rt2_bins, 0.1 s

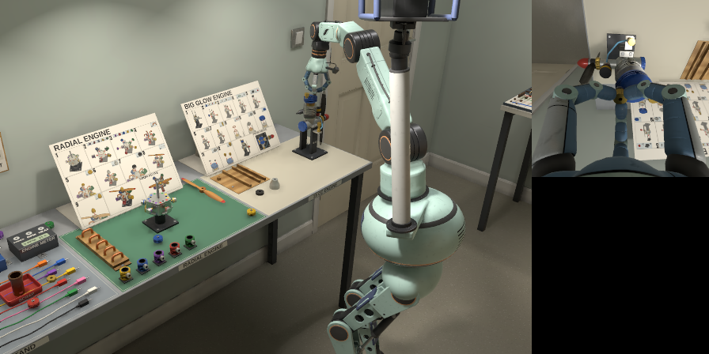R 443 -419 1069, 3 6 -100, 71 70 6, 14, tips 0 -15 132, 13 6 132, -13 9 132. Base. Camera -357 1651 1871, 39 -79 -48, -89 -45 2

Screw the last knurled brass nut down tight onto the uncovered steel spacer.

0 128 128 128 129 131 88 233 128 128 128 128 128 128 128 128 128 128 128 128
